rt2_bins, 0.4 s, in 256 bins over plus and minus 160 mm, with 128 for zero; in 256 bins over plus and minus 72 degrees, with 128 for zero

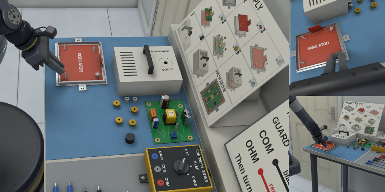R 407 -47 49, 57 17 -80, 29 -96 0, 11. Base. Camera 654 -847 886, 1 67 -74, 98 12 13

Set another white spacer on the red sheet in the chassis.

0 135 130 126 128 129 128 255 128 128 128
